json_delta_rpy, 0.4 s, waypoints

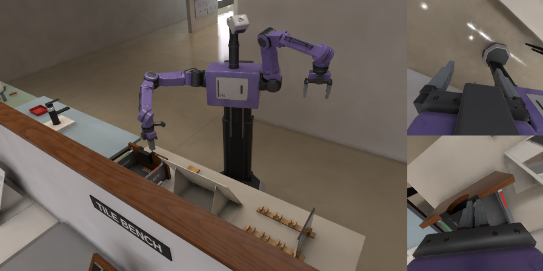R 541 -393 201, 0 0 -100, 64 77 0, 8. L 346 466 498, 0 0 -100, 0 -100 0, 94. Base. Camera 1714 300 1157, -79 -25 -56, -26 96 -6

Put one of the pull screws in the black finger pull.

{"right": {"position": {"x": -1.2, "y": -0.6, "z": -15.1}, "grip": 0.00}, "left": {"position": {"x": 0.2, "y": -0.1, "z": 0.0}, "rotation": {"roll": 0.0, "pitch": -0.1, "yaw": 0.0}}}
